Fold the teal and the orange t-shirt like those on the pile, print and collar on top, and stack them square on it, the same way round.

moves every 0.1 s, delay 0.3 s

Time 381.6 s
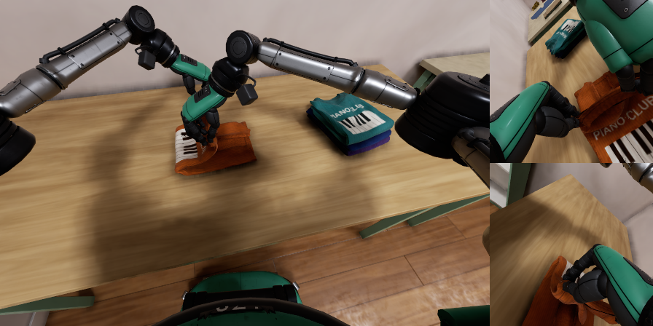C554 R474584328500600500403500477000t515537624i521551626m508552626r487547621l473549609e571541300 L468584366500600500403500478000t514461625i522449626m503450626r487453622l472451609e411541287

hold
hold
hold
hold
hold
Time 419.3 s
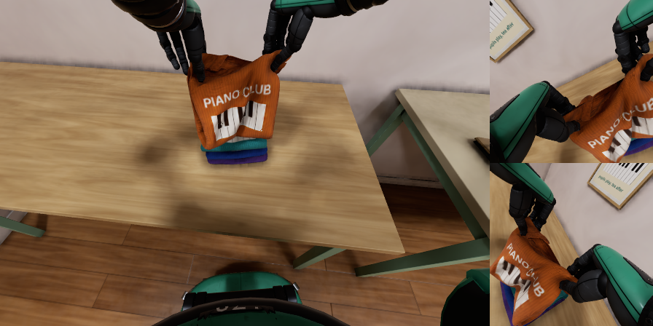C554 R513542343476596512433474570002t522537625i522557627m502552626r487547621l472549609e612516274 L479543336504598521514521403004t513467625i522447626m503448628r487451623l473451609e399512276

R499508510 L496507510500501500500
R500508510500501500500 L497508510
R500509510 L497509510
R501511510500501500500 L497510510
R501512509 L498511509
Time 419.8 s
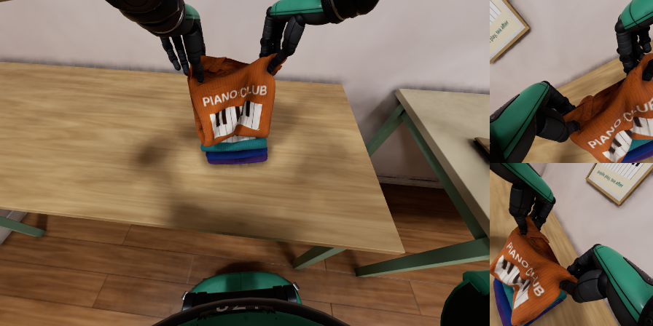C554 R512545348476596512434474571002t522537625i522557627m502552626r487547621l472549609e610516277 L477546341505598521512520403004t513467625i522447626m503448628r487451623l473451609e398515276

R500514509 L498514508
R500515509 L498516508e498504500
R500515509 L498515509
R500514510e495500505 L498514510
R500514512500500499500 L498514511499500500500
